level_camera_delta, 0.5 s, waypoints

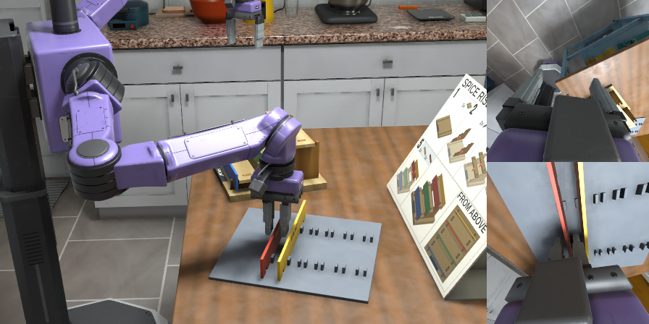R 53 642 1084, 0 100 0, 96 0 -28, 21. L -5 448 1863, 0 100 0, 78 0 -63, 94. Base. Camera 689, -1 41 91, 100 2 0

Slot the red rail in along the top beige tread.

R501498501500500500479 L500500500 B500500500
